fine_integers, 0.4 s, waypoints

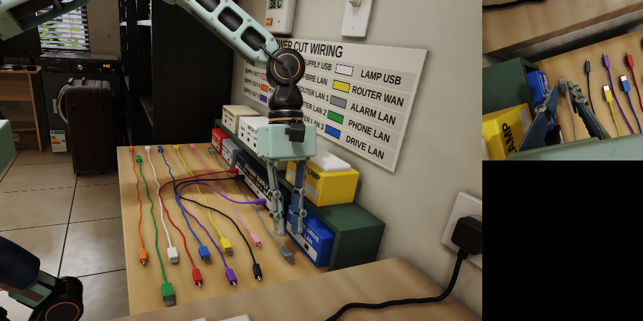R 600 -205 810, -1 -32 -95, -100 3 0, 24. Camera 307 -653 1129, 36 86 -36, 93 -36 8
59981,-20543,80950,20123,-20651,3324,2405

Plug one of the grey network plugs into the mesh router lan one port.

60107,-20467,77086,20132,-20706,3423,2404
